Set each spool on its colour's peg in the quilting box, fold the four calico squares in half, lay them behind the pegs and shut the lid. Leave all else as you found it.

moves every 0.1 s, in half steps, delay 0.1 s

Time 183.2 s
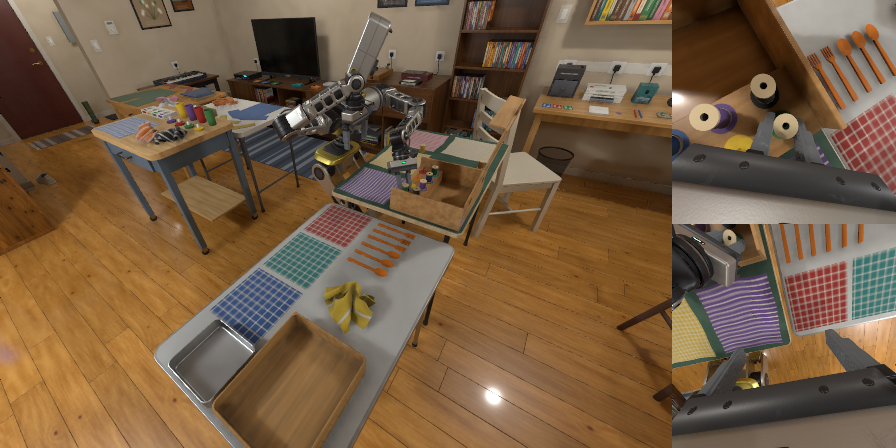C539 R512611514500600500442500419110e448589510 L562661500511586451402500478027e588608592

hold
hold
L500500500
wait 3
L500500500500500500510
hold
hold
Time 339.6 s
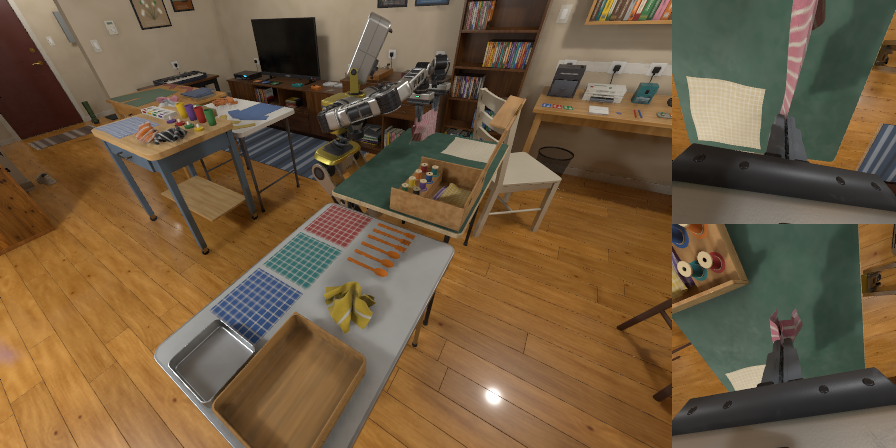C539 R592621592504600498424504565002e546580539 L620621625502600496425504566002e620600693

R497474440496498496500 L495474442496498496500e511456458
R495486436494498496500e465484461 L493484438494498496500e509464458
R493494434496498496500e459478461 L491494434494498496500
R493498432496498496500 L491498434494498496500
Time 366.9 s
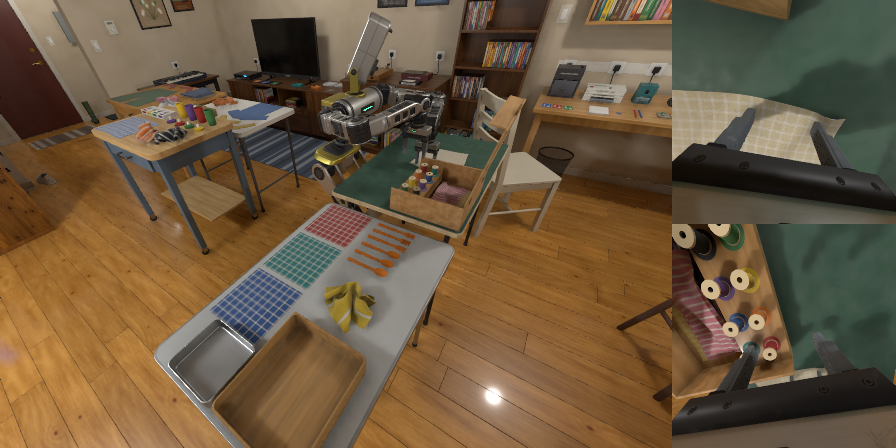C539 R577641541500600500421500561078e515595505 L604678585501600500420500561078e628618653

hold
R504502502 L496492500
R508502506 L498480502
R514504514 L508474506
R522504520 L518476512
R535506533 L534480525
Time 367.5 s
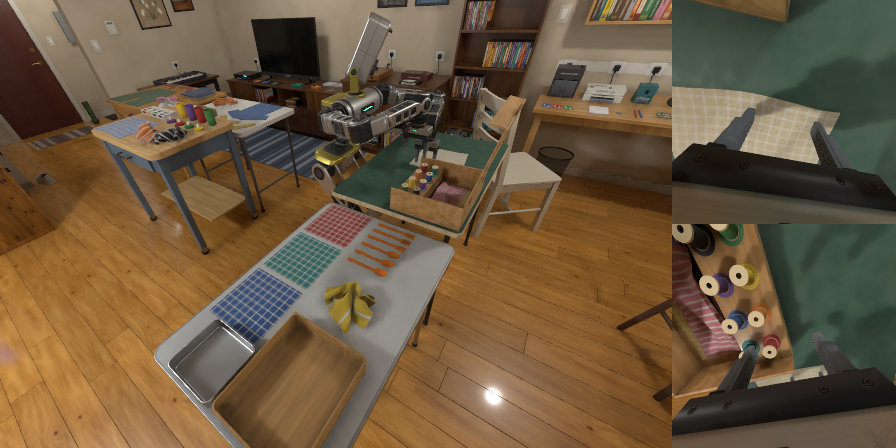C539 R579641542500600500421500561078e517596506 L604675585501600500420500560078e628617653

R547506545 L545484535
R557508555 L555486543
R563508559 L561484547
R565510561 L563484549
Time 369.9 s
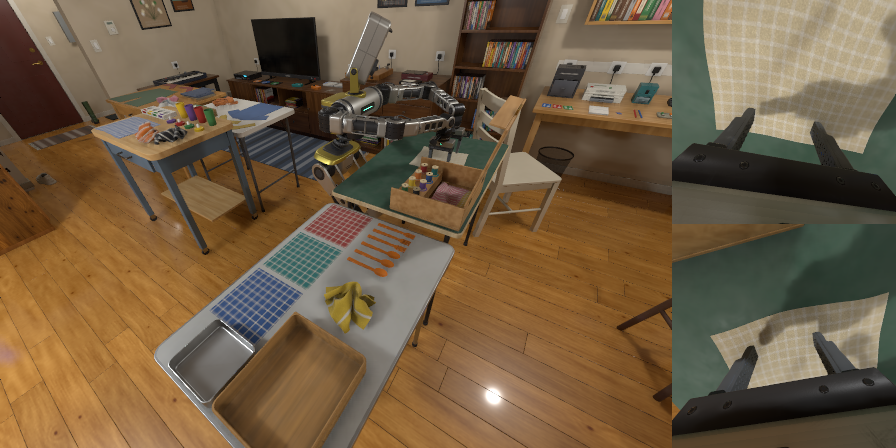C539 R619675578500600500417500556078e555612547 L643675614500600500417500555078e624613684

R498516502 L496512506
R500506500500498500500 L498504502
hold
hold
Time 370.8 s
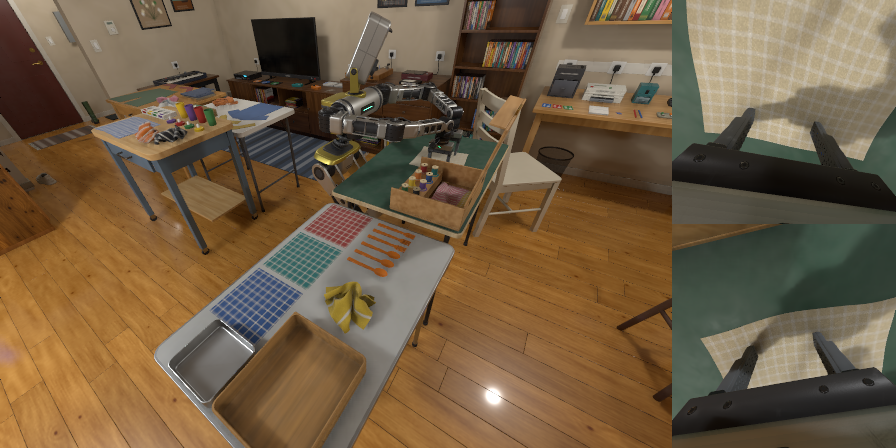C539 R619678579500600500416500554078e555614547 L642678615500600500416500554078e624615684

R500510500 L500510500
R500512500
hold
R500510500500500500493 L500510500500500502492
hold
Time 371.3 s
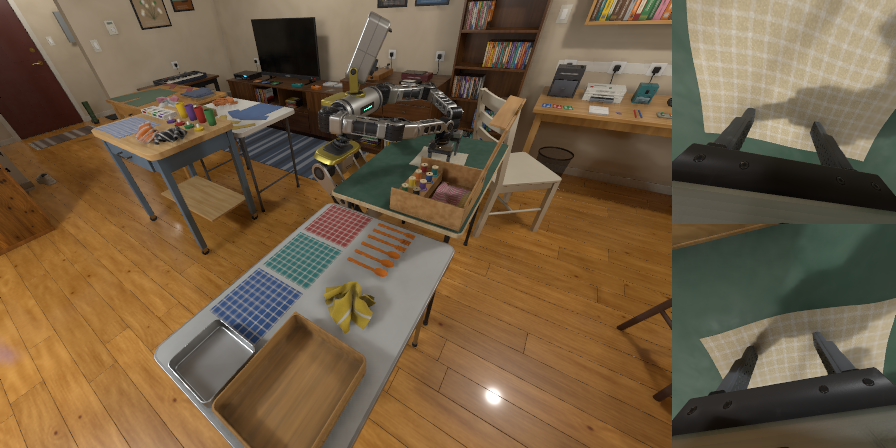C539 R619678579500600500416500554078e555614548 L642678615500600500416500554078e624615684

hold
hold
R500508498500500500490 L500510502500500500491
hold
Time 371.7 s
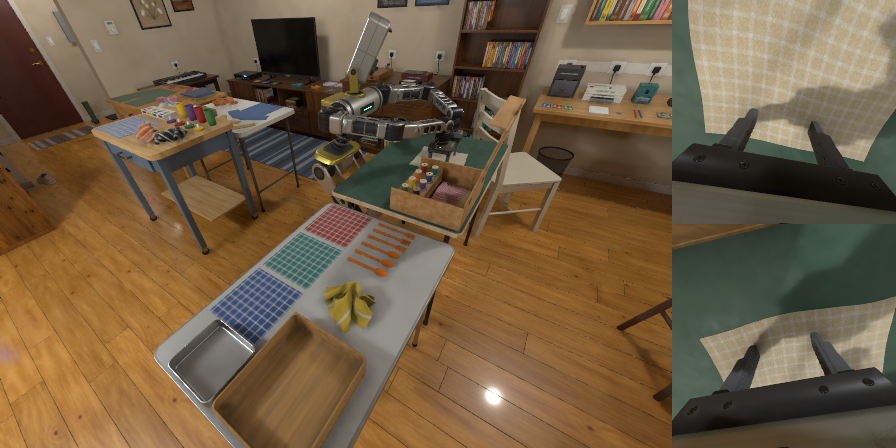C539 R619678579500600500416500554072e555614547 L642678615500600500416500554071e624615684

R500508498500500500492 L500510502500500502492
R500510498
R500510498500500500491 L500508502500500500490
L500510502
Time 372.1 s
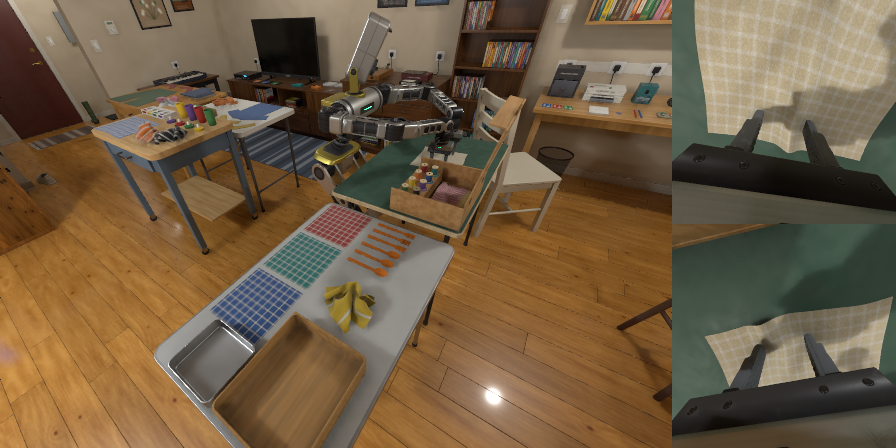C539 R619678579500600500416500554055e555614547 L642678615500600500416500554055e624615684

R502508498500500500492 L500510502500500500493
hold
R502510498500500500490 L502510500500500502491
hold
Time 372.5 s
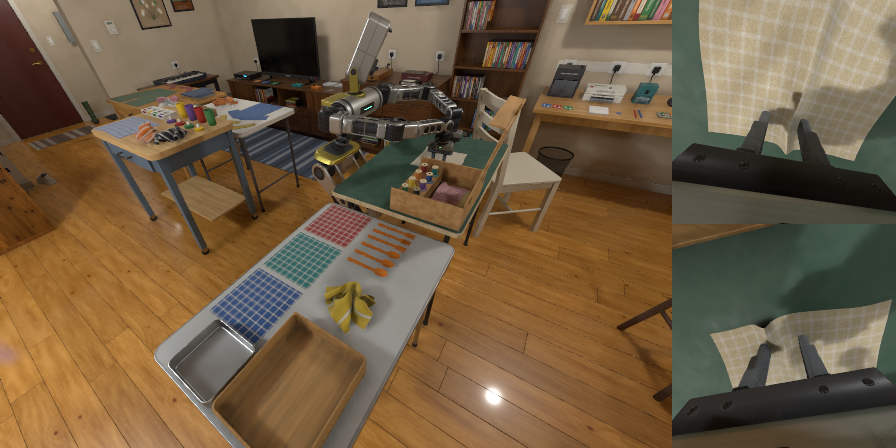C539 R619678579500600500416500553040e555614547 L642678615500600500416500554040e624615684

R500510498500500500493 L502510500500500500492
hold
R500510498500500500490 L500510502502500500491
hold
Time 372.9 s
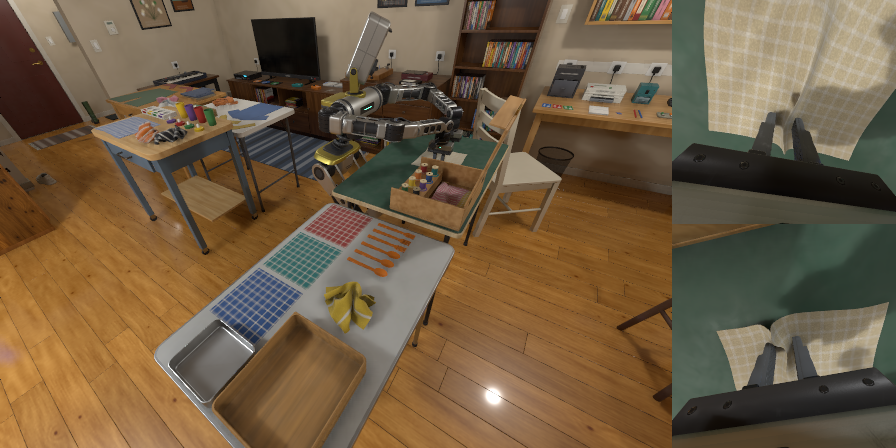C539 R619678579501600500415500553025e555614547 L642678615500600500416500554024e624615684

R500508498500502502493 L502512502500500502493
hold
R500510498500500500495 L502510502500500500495
L500512502500500500495
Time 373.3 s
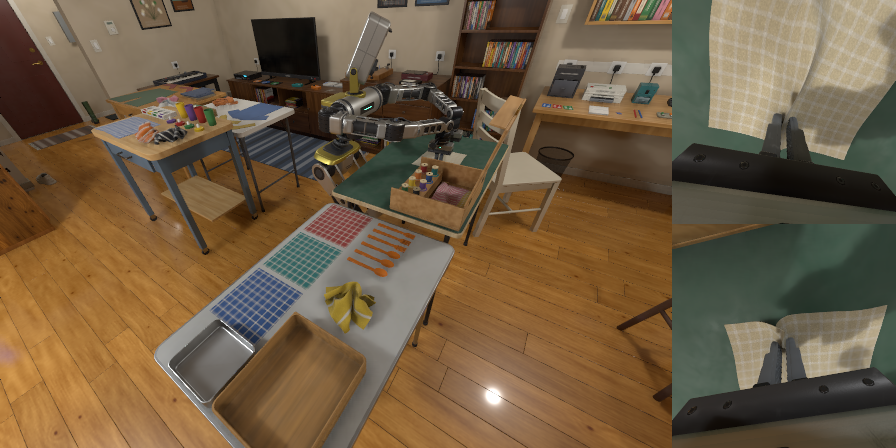C539 R619678579500600500416500554008e555614548 L642678615500600500416500554009e624615684

R498510498
hold
L502510502
hold
R498508498
hold
R498510498
hold
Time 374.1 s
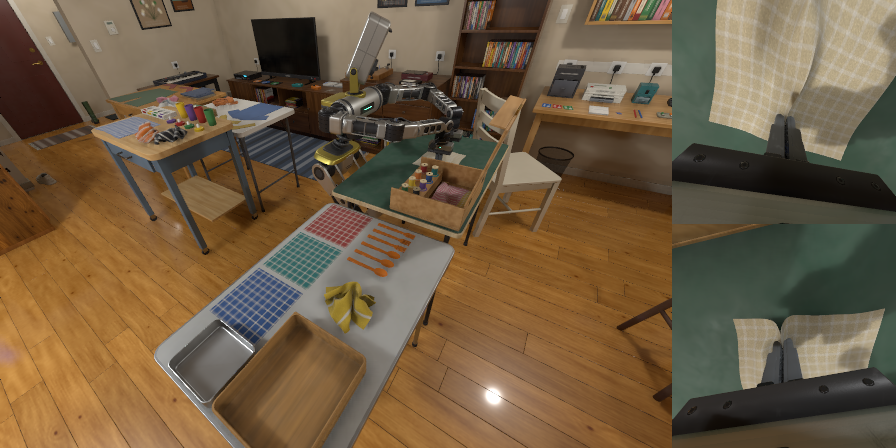C539 R619678579501600500415501553002e555614547 L642678615500600500416500554002e624615684

hold
L502512502
hold
hold
L502510502
hold
hold
hold
L502512502
hold
L502510502
hold
hold
hold
L502512502
hold
hold
L502510502
hold
hold
hold
L502512502
hold
hold
L502510502
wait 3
L502512502
hold
hold
L502510502
hold
hold
L502512502
hold
hold
L502510502
hold
hold
L502512502
hold
hold
L502510502
hold
hold
R498510498500500502509
hold
R498508498
hold
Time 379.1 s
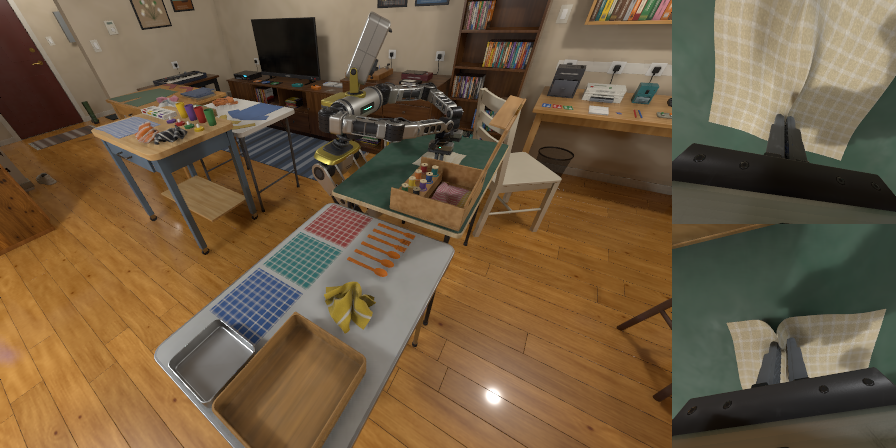C539 R619678579501600500415501553011e555614547 L642678615500600500416500554002e624615684

R498510500500500502512
R498508500
hold
hold
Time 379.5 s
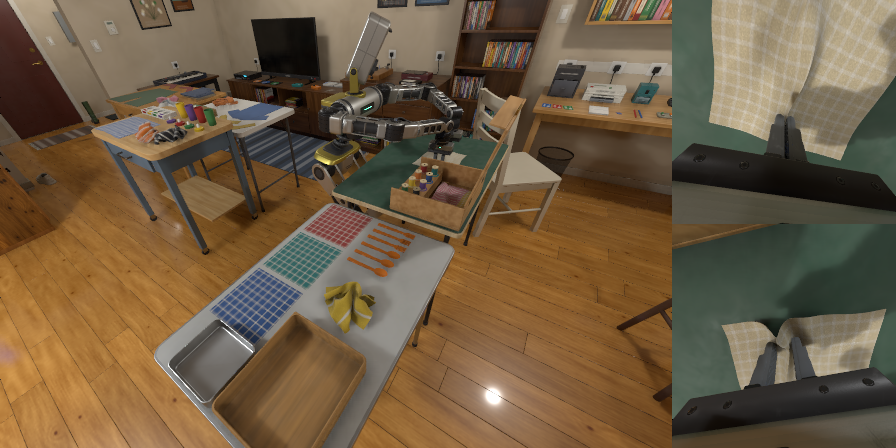C539 R619678579501600500415501553022e555614547 L642678615500600500416500554002e624615684

R498506500500500502511
hold
hold
hold
R498508502500500500512
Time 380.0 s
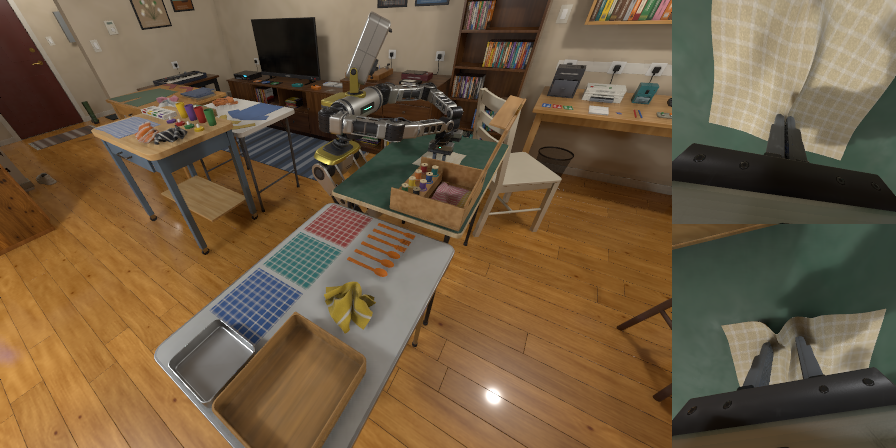C539 R619678579500600500416500554032e555614547 L642678615500600500416500554002e624615684

hold
hold
R498506500
R496506500500500502512
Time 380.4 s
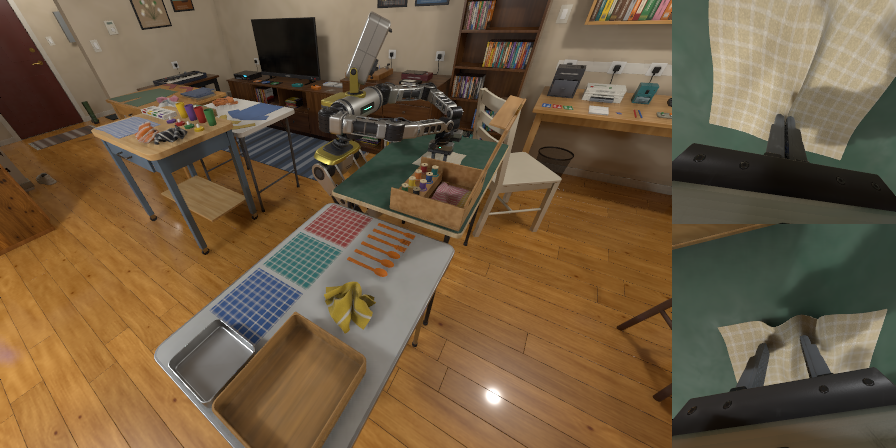C539 R619678579501600500416501554044e555614547 L642678615500600500416500554002e624615684

hold
hold
R498506500
R498508500500500502512
hold
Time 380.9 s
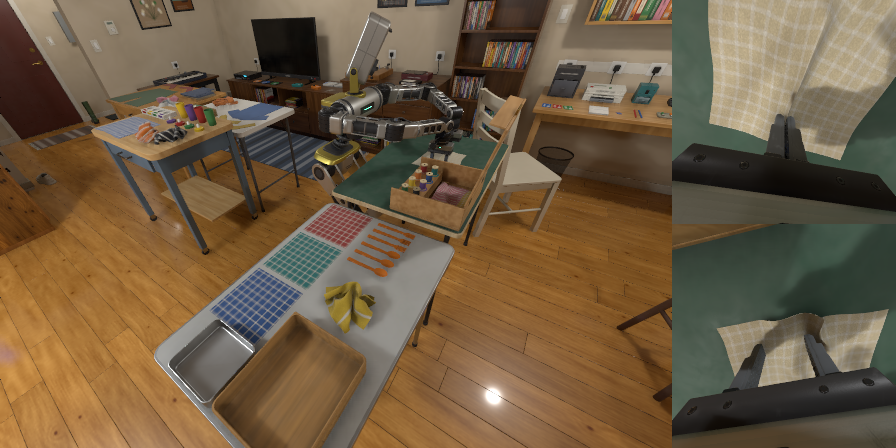C539 R619678579501600500416500554066e555614547 L642678615500600500416500554002e624615684

R496506500
hold
R496506500500498500511
hold
R498508498
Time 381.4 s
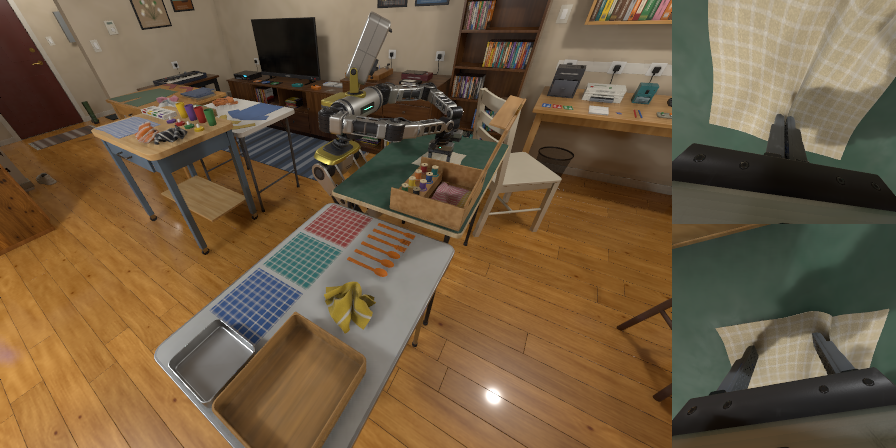C539 R619678579501600501416500554077e555614547 L642678615500600500416500554002e624615684

hold
R496506498
hold
hold
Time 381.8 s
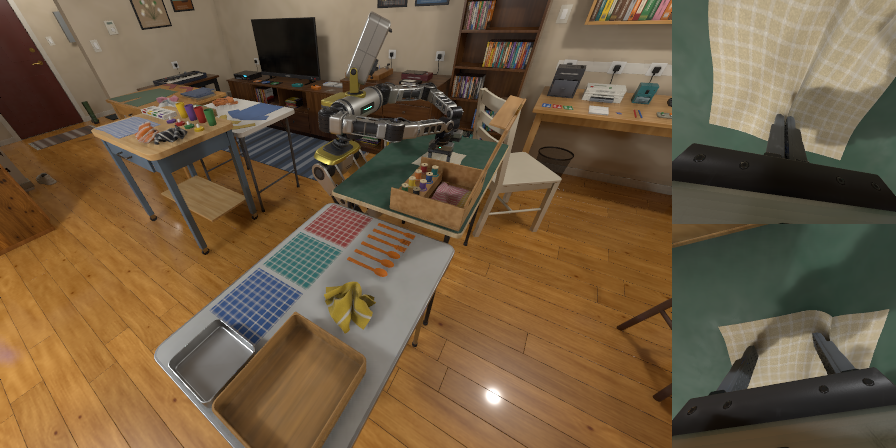C539 R619678579501600501416500554077e555614547 L642678615500600500416500554002e624615684

hold
R498492500
R494484500498500502500
R490482504498502502500
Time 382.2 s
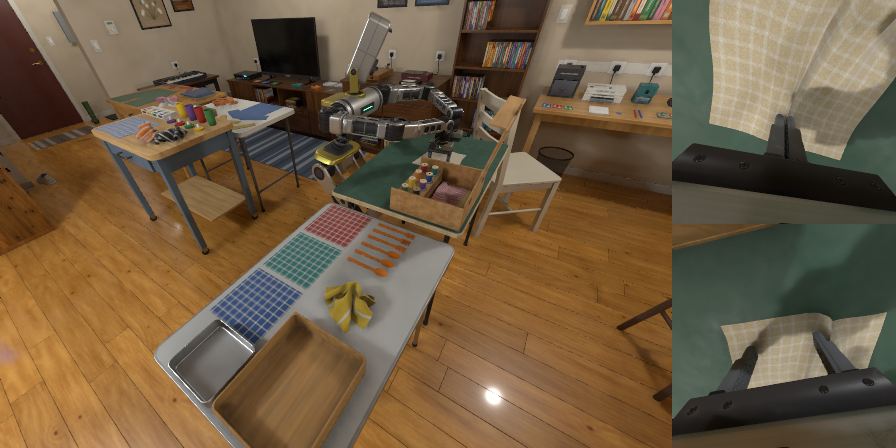C539 R619677579501600501416500554078e555614547 L642678615500600500416500554002e624615684

R486486508498504502500
R484490514500506502500
R482496514500508502500
R488500508
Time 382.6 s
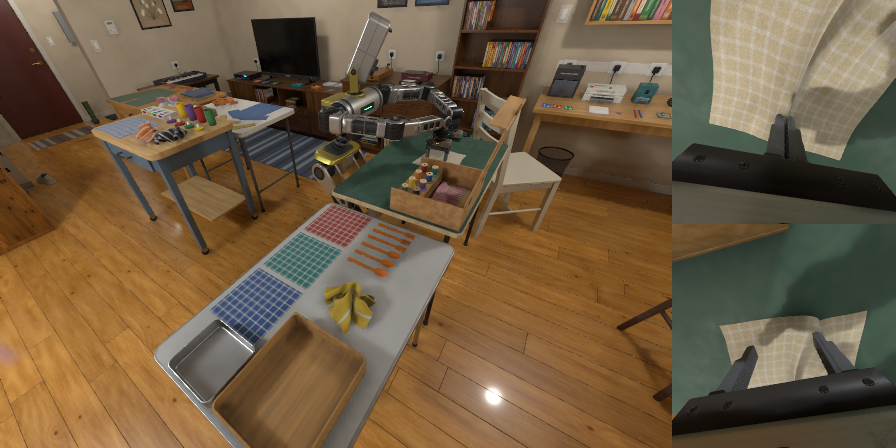C539 R616674581499600500418500557078e554612545 L642678615500600500416500554002e624615684

hold
R500502500
hold
R500502502500500500470
R498502504500502500500
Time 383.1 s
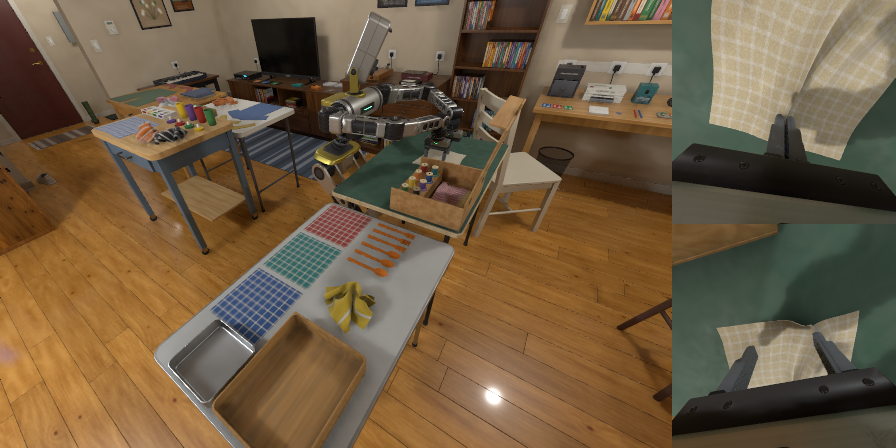C539 R614674582499600500419500558077e554612544 L642678615500600500416500554002e624615684

R494502508500506500500
R492502510500506500500
R492502510500506498500
R492504508500506498500
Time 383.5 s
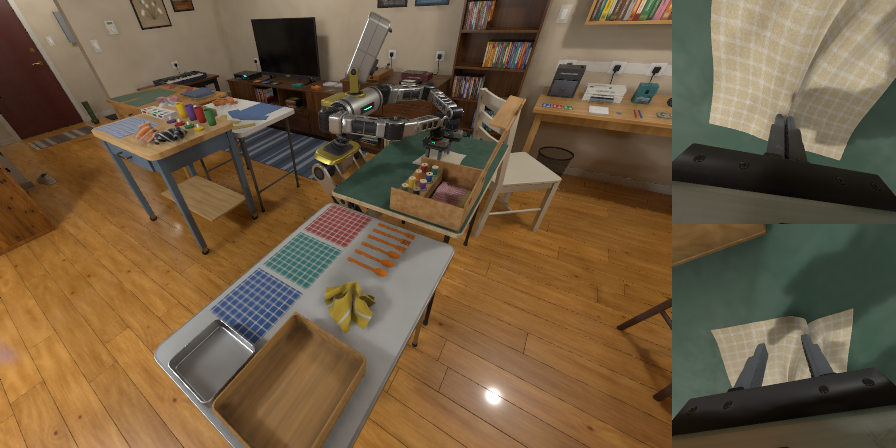C539 R613674583500600500421500561048e554612544 L642678615500600500416500554002e624615684

R494508506500504500500
R496514504
R498516504
R500512502
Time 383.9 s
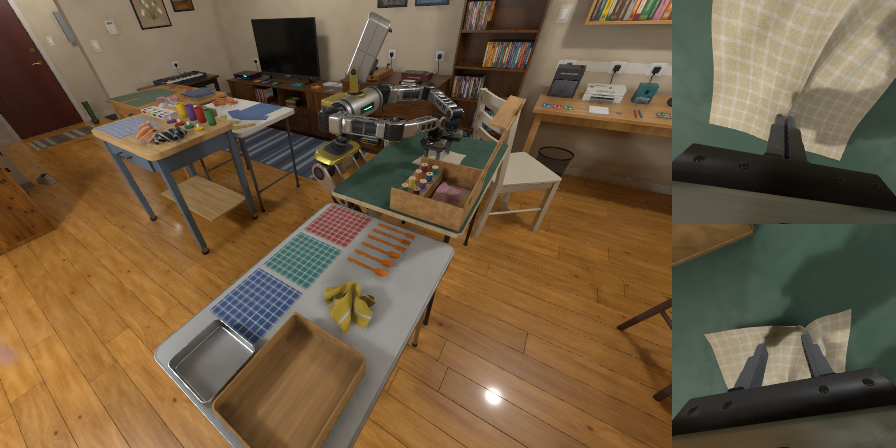C539 R612676585500600499422500563047e553612543 L642678615500600500416500554002e624615684

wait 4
R500502500
R500504500
R502506500
R502506500
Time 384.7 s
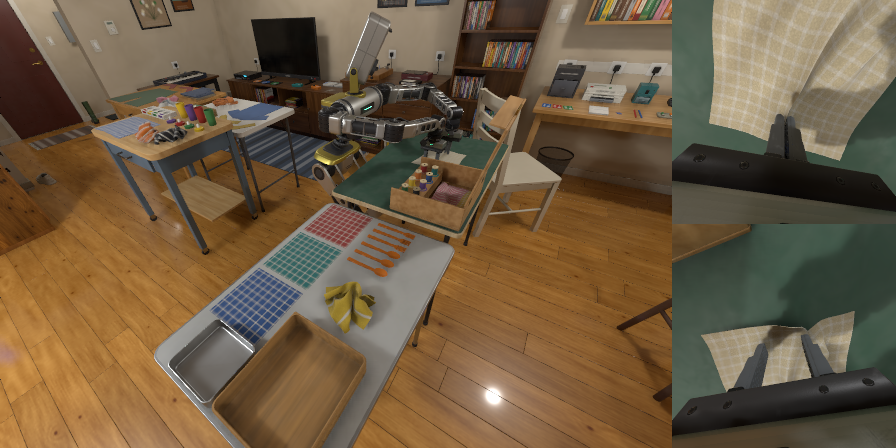C539 R611677585500600500422500563047e553613543 L642678615500600500416500554002e624615684

R500506500
hold
R500506498
hold
R502506500500500500494
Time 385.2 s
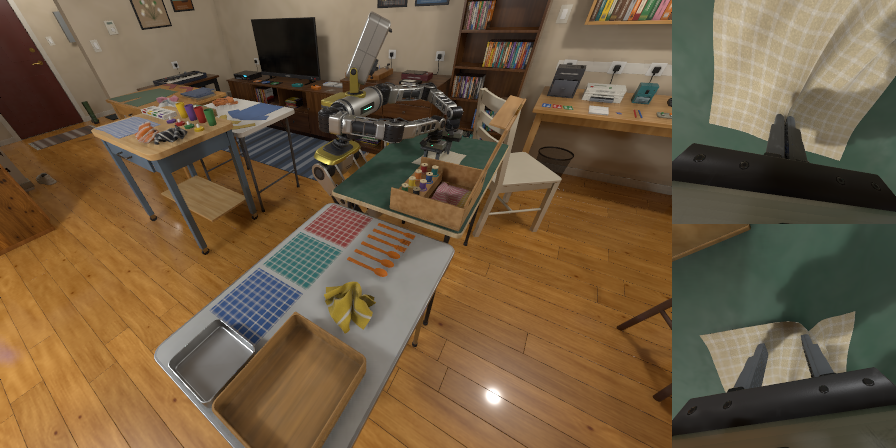C539 R611678585500600500422500563047e553613544 L642678615500600500416500554002e624615684

hold
hold
R500506498
R500506498500500500493
R502506498
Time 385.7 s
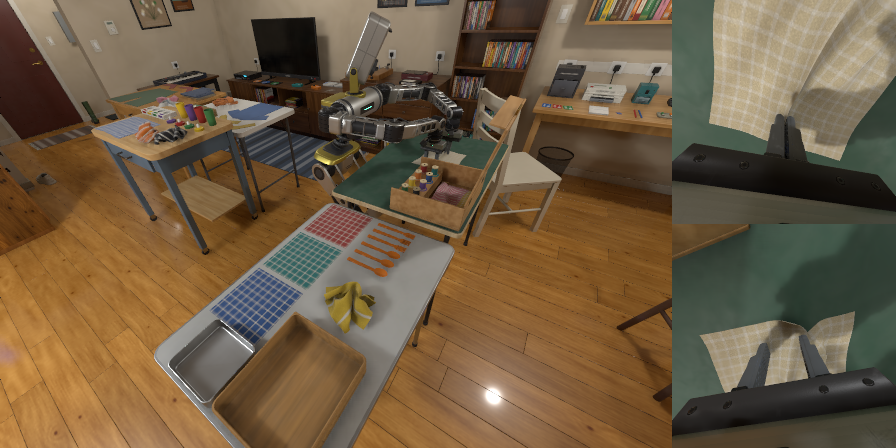C539 R611678585500600500422500563041e553614544 L642678615500600500416500554002e624615684

R502508498498502500497
hold
R502506498498500498495
R502508498
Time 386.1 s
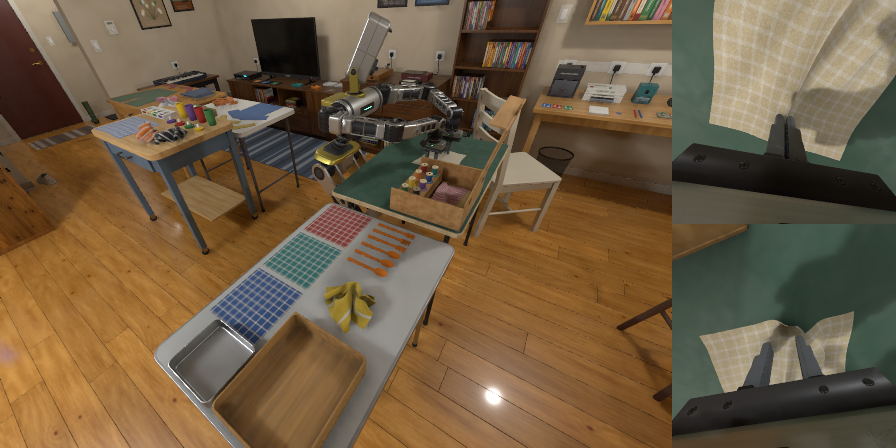C539 R611678585499600500423500563032e553614544 L642678615500600500416500554002e624615684

hold
R502508496500500500500
R502508496500500500493
hold
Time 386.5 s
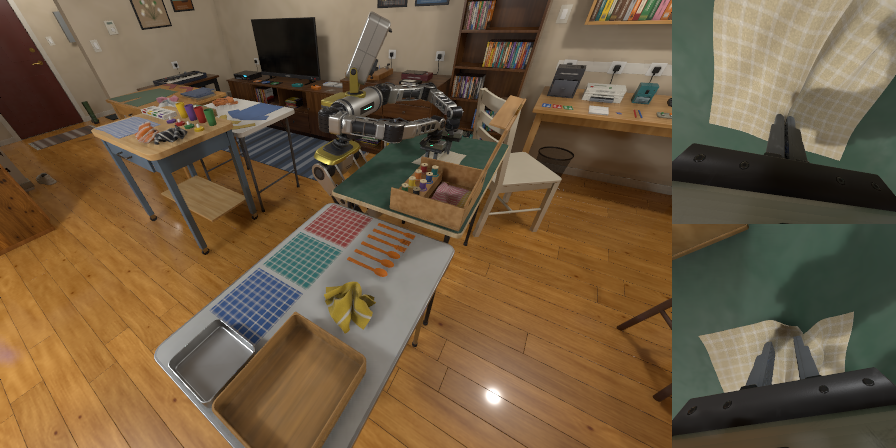C539 R611678585500600500422499563021e553614543 L642678615500600500416500554002e624615684

hold
hold
R502508498498500500493
hold
hold
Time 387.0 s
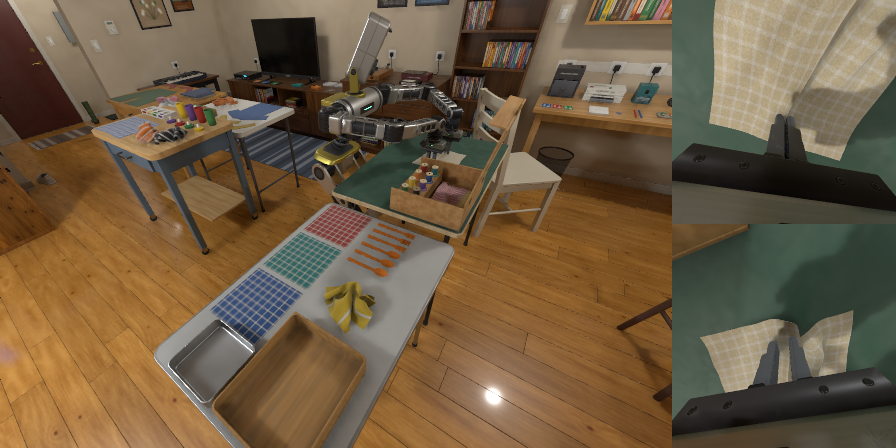C539 R611678585500600500422500563016e553614544 L642678615500600500416500554002e624615684

hold
R502510498500500500492
R502508498
hold
hold
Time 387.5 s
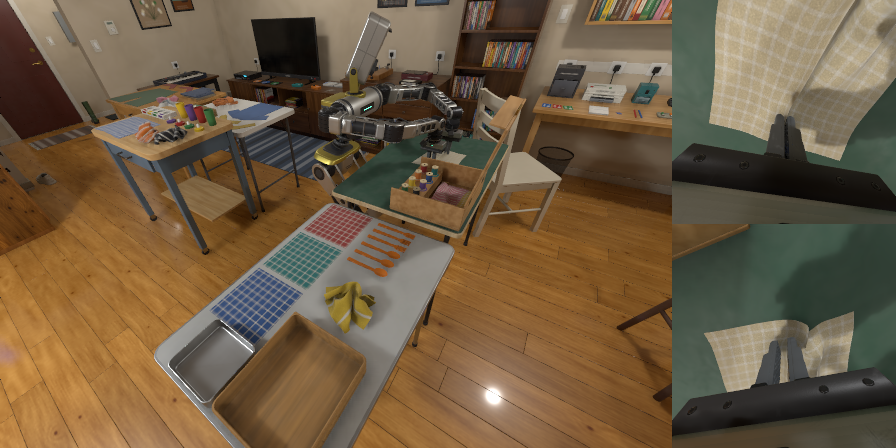C539 R612678585500600500422500563012e553614543 L642678615500600500416500554002e624615684

R500508498500500500494
hold
R500510500498500502495
R500510500498500502495
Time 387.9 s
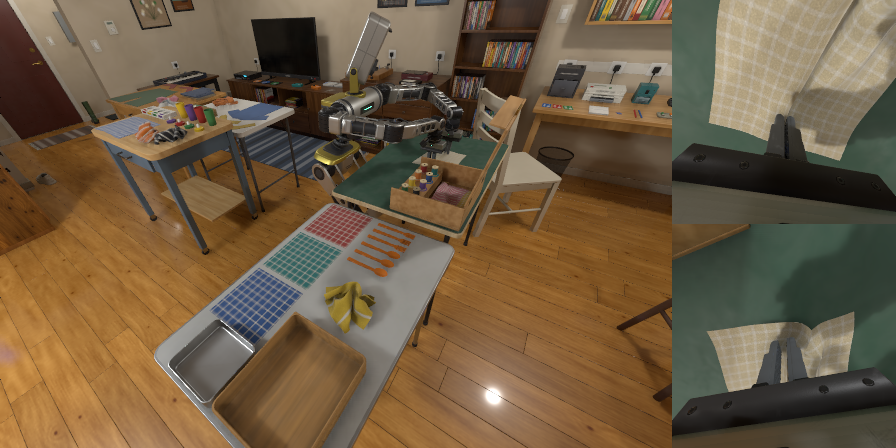C539 R612678585501600500422500563009e553614543 L642678615500600500416500554002e624615684

R500510498500500502495
R500508498
hold
hold
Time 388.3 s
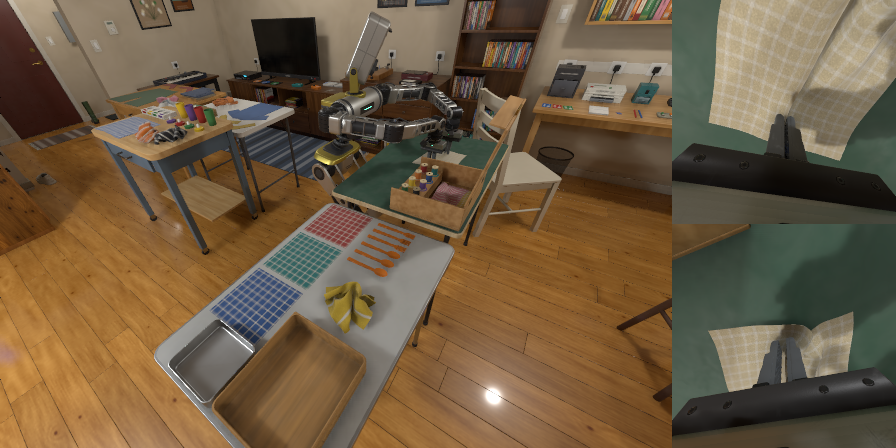C539 R612678585500600500422500563009e553614543 L642678615500600500416500554002e624615684

R500502498498502500500 L500504502502502500500
R500496498498504500500 L500498504502506500500
R500490498500504502500 L500492504500510500500
R500484498500504502500 L500486502500510500500
R500486498500504500500 L500484502500510500500
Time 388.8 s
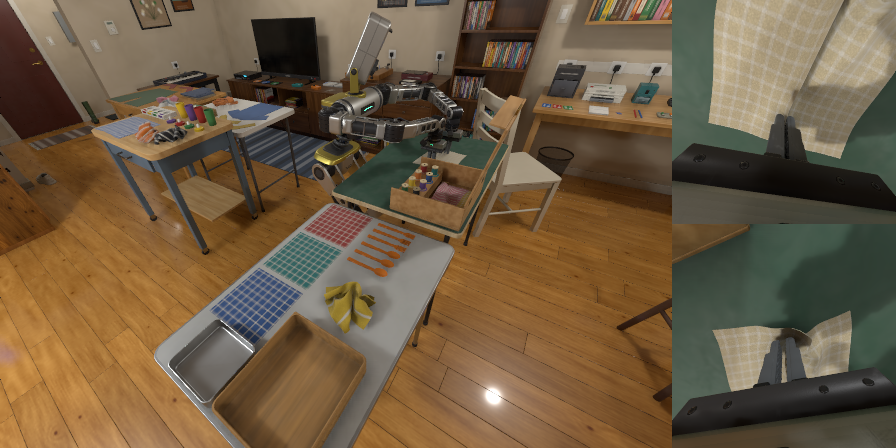C539 R612677585500600500424500565006e553613543 L642677615500600500418500558002e624615685

R502490498 L500484502500510500500
R502486498500504500500 L500484502500510500500
R502484498 L500484502500510500500
R500482498500504500500 L500482502500508500500
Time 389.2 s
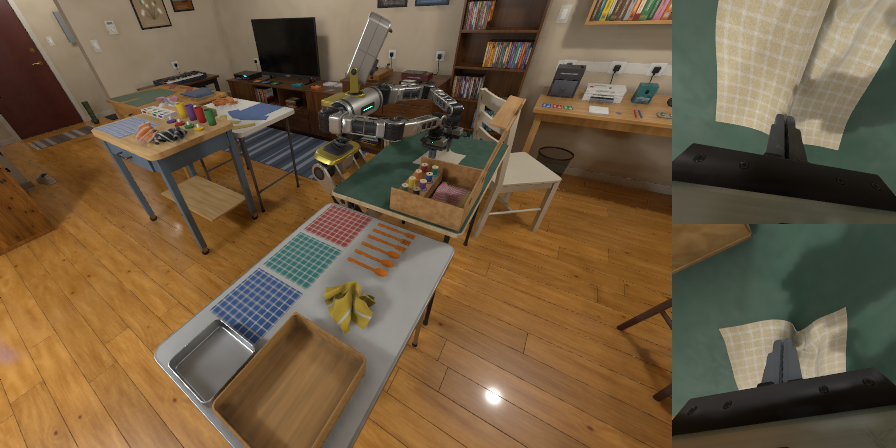C539 R612674584500600500425500567002e553611543 L642674616500600500423500563002e624614685

R500478496 L498478500502506500500
R502468494500500500500 L498468498
R502458494500496500500 L500460498500498500500
R502454494 L498454500500496500500
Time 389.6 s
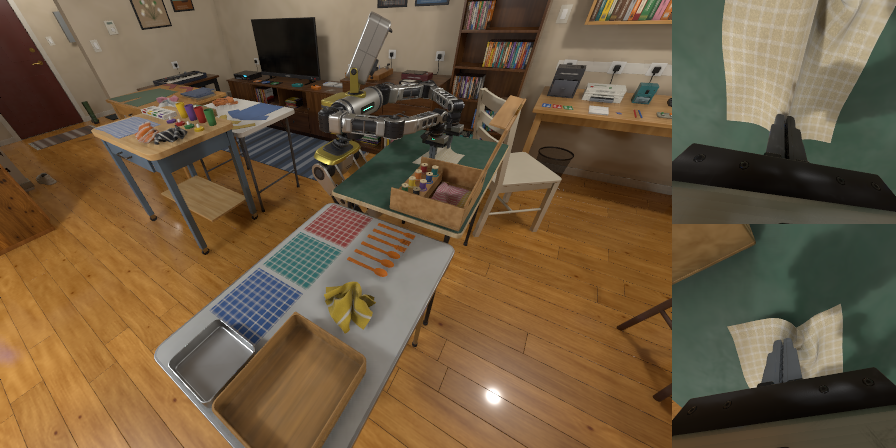C539 R612669584500600500426500568002e553609542 L641669615500600501426499567002e624612685

R502454494498496502500 L498452498500496500500
R504454494498496502500 L500454498500496500500
R502454494500496500500 L500454498500496500500
R502454494500496500500 L498454498500496500500
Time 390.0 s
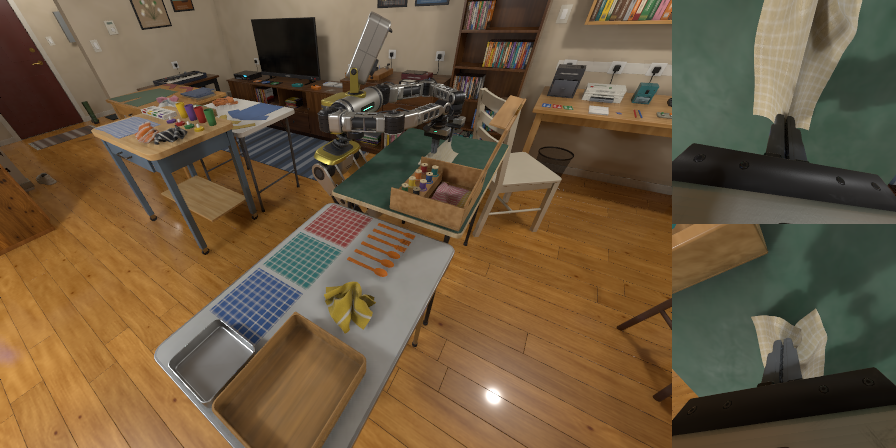C539 R613659582500600499424500565002e553603543 L641659615500600500424500565002e624609685

R502454492500496500500 L498454498500496500500
R504454494500496500500 L498454498500496500500
R502454494500496500500 L498454498502496500500
R502454494500494500500 L498454498502496500500e502476490
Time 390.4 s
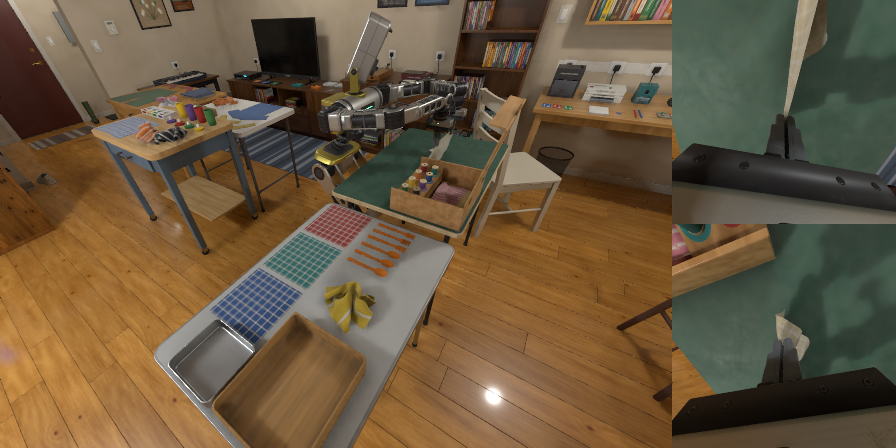C539 R614649581500600500423500563002e553598543 L641649615500600500422500562002e624607684

R502458494 L500458498500496500500
R502474496 L500474498
R500490498 L500492500
hold
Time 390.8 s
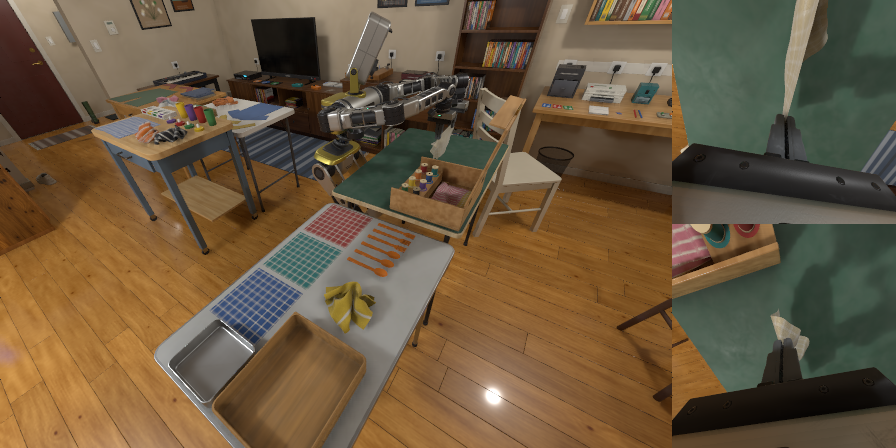C539 R614640580500600500421500561002e552594543 L640640614500600500420500560002e625603682

hold
hold
hold
hold
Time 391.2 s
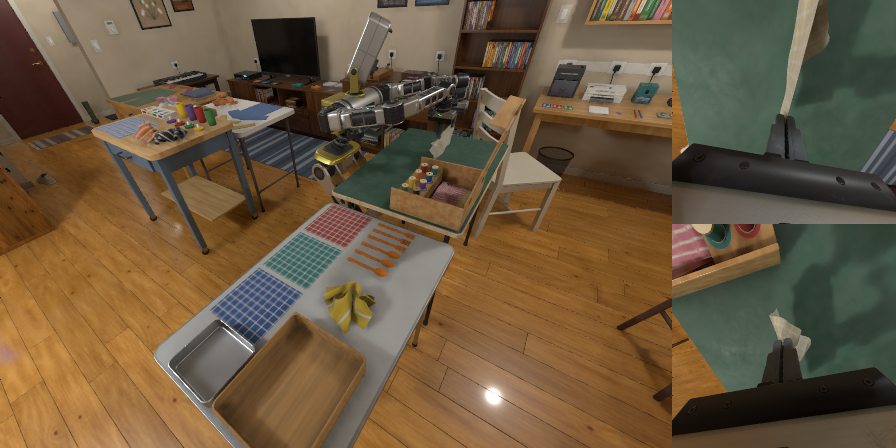C539 R614640580500600500421500561002e552594543 L640640614500600500420500560002e625603682

hold
hold
hold
hold
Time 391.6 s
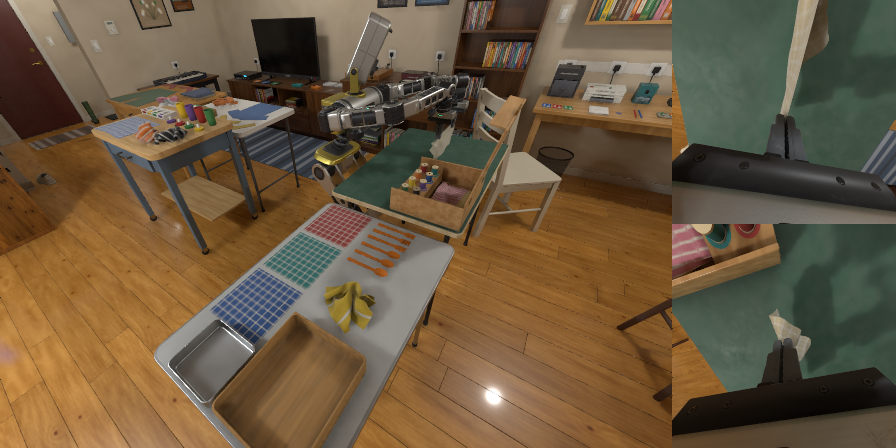C539 R614640580500600500421500561002e552594543 L640640614500600500420500560002e625603682

R502486496 L502484496
R502470490498500500500 L502468490498500498500
R502458486498500498500 L502456486
R502452484498500498500 L502452486498500498500
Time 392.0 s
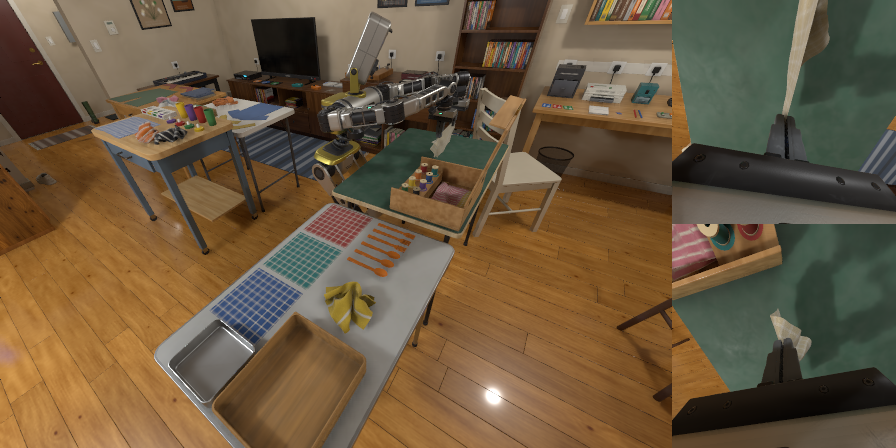C539 R614638579500600500421500561002e552592544 L641638614500600500420500560002e625602681

R504446482496500498500 L504446482496500498500
R502444482496498496500 L504444482e500462482
R500444476 L502444476496500498500e496446482
R498448468498500496500 L498448468496500496500e496454478
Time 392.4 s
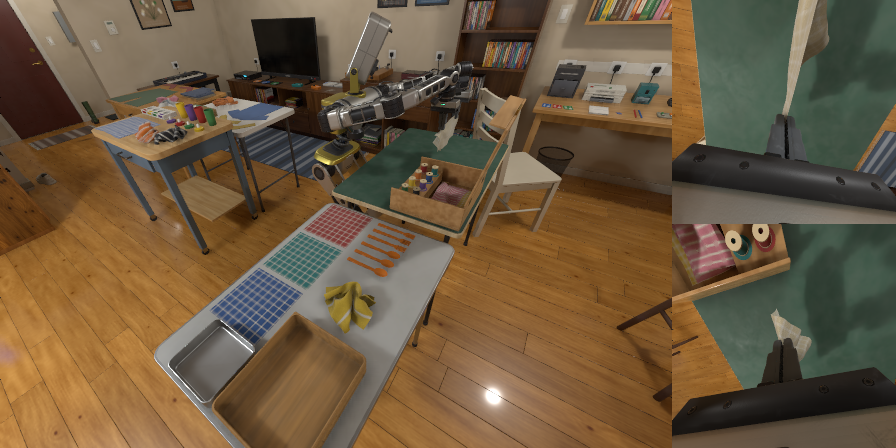C539 R615626576503600497421504561002e551587545 L641626610501600498420502560002e626597677

R493462456496500496500 L493462458496500496500
R487476446494500494500 L487476448494500494500
R481488436494500494500 L481488438492498494500
R479496434494498494500 L477496436492498494500
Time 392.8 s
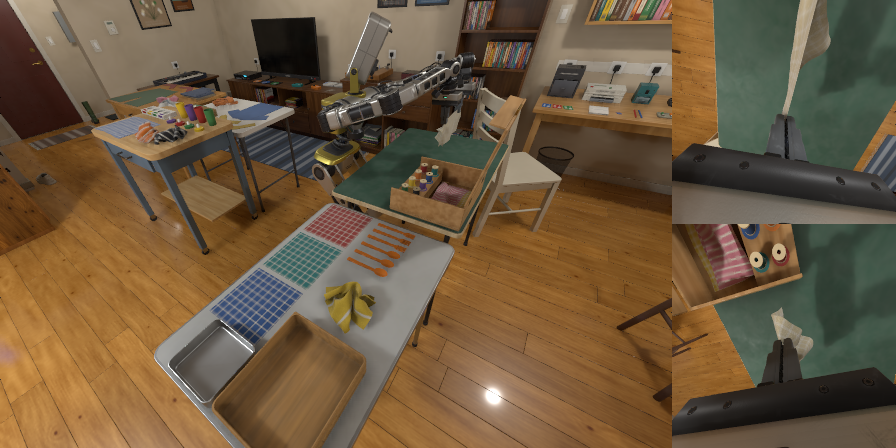C539 R614618567506600495421508560002e547582540 L640618601504600494420507560002e626590670

R479500436496498494500 L477500436492500496500
R479500436496500494500 L479500438492500496500
R477500436494500494500 L479500438492500496500e499488458
R477500436494498494500 L477500438494500494500
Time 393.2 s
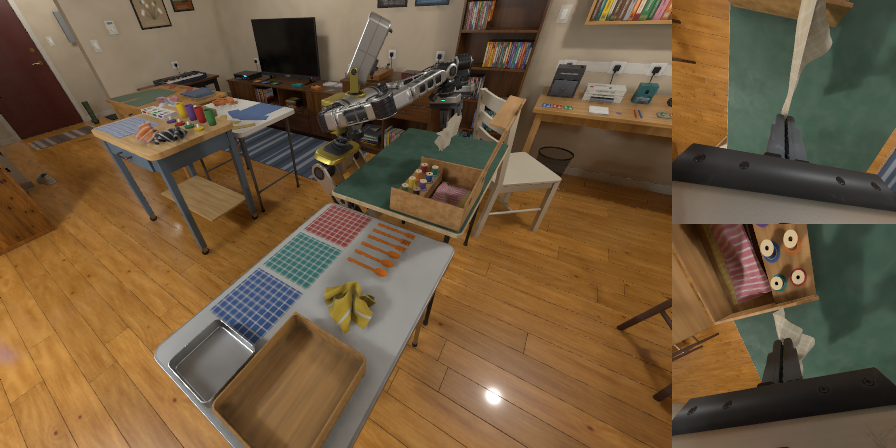C539 R609617553511599492421514560002e540582529 L635617587508599488420513559002e626588661

R479500434494498494500 L477500438494500494500
R479500434496500494500 L477502436492500496500
R477500436496500496500 L479502436492498496500
R477500436494500494500 L477500438492500496500
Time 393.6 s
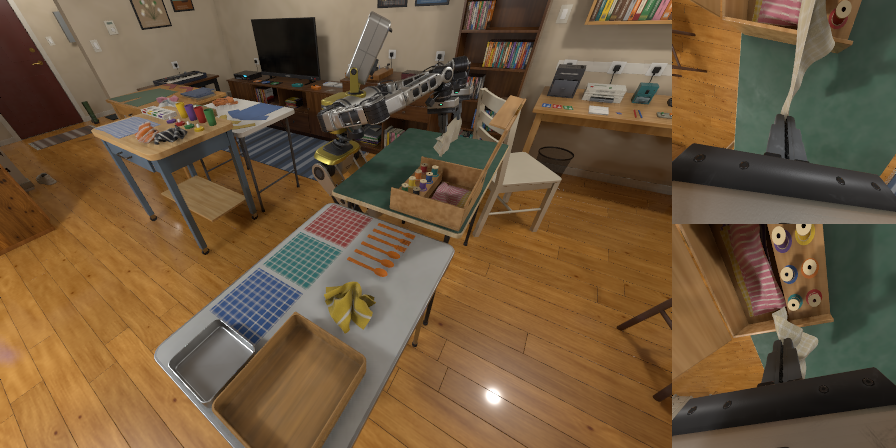C539 R605617539516598488421520558002e532583519 L630617574511598484421519558002e625586651

R479500436494498494500 L477500438492500494500
R479500434496498494500 L477500438492500494500
R479500434496500494500 L479500438494500496500e483490452
R477500436494500494500 L479500436492498496500e481488452
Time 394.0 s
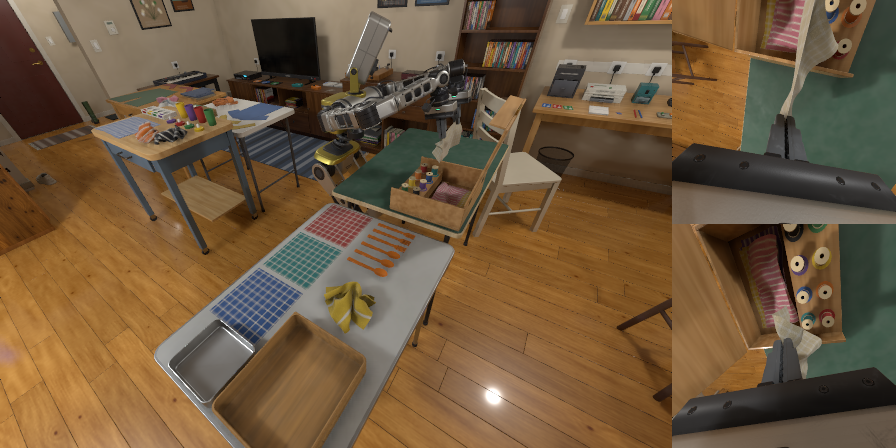C539 R601617527520597485422525557002e523585512 L626617562515597479421524557002e623586641

R479498436494500494500 L479500436492498494500
R481498434494500494500 L481500436492500494500
R487502434494498494500 L489502438492500494500
R495502436494498494500 L495502438492500494500
